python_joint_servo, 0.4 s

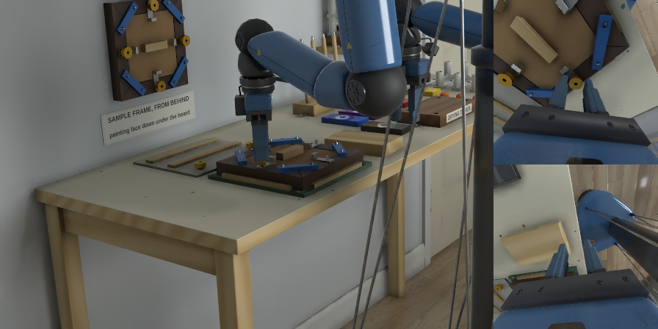R joints -26 -28 135 0 -107 -74, 239 -140 85, 0 0 -100, -99 -17 0, 32. L joints -4 -17 124 0 -107 51, 321 202 67, 0 1 -100, -73 68 0, 31. Torso joints 726. Base. Camera -863 1221 500, 74 -61 -28, -65 -76 -6
right.servo_j([-0.447, -0.491, 2.352, -0.002, -1.861, -1.294])
right.gripper.move(0.032)
left.servo_j([-0.061, -0.304, 2.171, -0.005, -1.867, 0.885])
left.gripper.move(0.031)
torso.move(0.726)
base.move(0.000, 0.000, 0.000)

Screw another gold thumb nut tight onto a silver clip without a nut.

left.servo_j([-0.053, -0.306, 2.162, 0.004, -1.856, 1.699])
left.gripper.move(0.014)
